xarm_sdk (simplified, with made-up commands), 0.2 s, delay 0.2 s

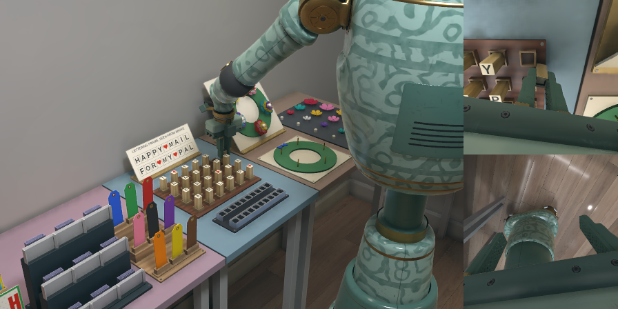R 379 -161 85, 0 0 -100, 0 -100 0, 110. L 381 493 38, 0 0 -100, 66 -75 0, 15. Base. Camera -1210 314 924, 87 8 -49, 10 -99 1
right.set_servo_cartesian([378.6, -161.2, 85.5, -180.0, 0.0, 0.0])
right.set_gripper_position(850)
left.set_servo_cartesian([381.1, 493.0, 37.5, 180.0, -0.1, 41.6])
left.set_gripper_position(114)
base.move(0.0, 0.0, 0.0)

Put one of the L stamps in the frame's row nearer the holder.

right.set_servo_cartesian([378.7, -161.1, 85.4, -180.0, 0.0, 0.0])
left.set_servo_cartesian([380.2, 492.7, 75.3, 180.0, -0.2, 41.1])
left.set_gripper_position(0)
